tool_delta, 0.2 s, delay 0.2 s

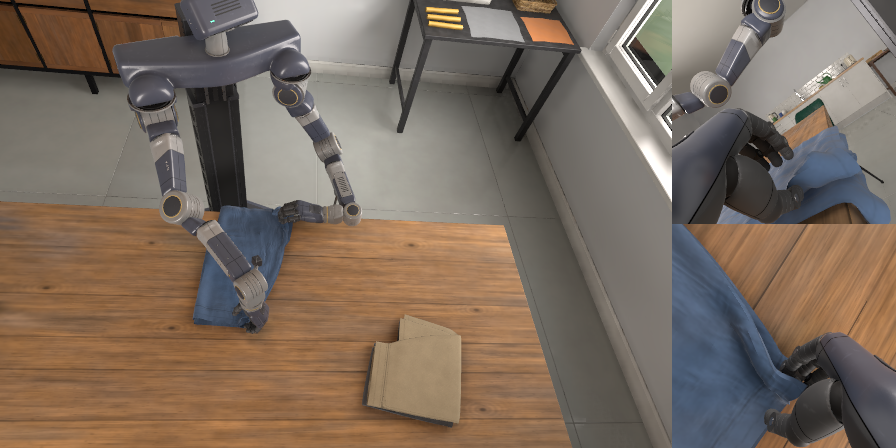R -139 1243 534, -62 79 3, 79 62 -4, 28, tips 15 25 124, 21 68 125, 4 68 125, -12 69 122, -28 70 109. L -34 1241 911, -74 67 -2, 67 74 2, 28, tips 15 -25 124, 21 -68 125, 4 -68 125, -13 -69 122, -28 -71 109. Base. Camera 2044, 9 81 58, 99 -12 0

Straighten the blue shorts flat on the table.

R500504497496500500502t500500500i500500500m500501500r500501500l500500500 L499505494500500500502t500500500i500499500m500499500r500499500l500499500 B500500500
